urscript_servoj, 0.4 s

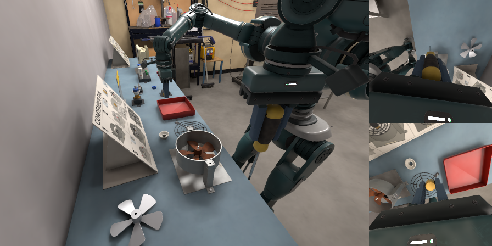R joints 114 43 -125 95 -74 72 50, 490 -242 187, 0 -1 -100, -9 -100 1, 24. L joints 121 59 -104 110 -71 96 124, 411 270 312, 0 0 -100, 96 -28 0, 29. Torso joints 440. Base. Camera 637 464 508, -26 -79 -56, -95 32 0
servoj([1.9949, 0.7479, -2.1734, 1.6642, -1.2853, 1.2567, 0.8653]) # right
rq_move(199) # right
servoj([2.1049, 1.0272, -1.8223, 1.9124, -1.2455, 1.6831, 2.1581]) # left
rq_move(188) # left
set_torso([0.440])
set_base([0.000, 0.000, 0.0000])

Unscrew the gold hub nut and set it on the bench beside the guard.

servoj([1.7496, 0.7581, -2.1649, 1.5900, -1.4456, 1.1040, 1.7286]) # right
rq_move(255) # right
servoj([2.1072, 1.0252, -1.8209, 1.9098, -1.2429, 1.6862, 2.1580]) # left
rq_move(255) # left
set_torso([0.439])
set_base([0.000, 0.000, -0.0002])
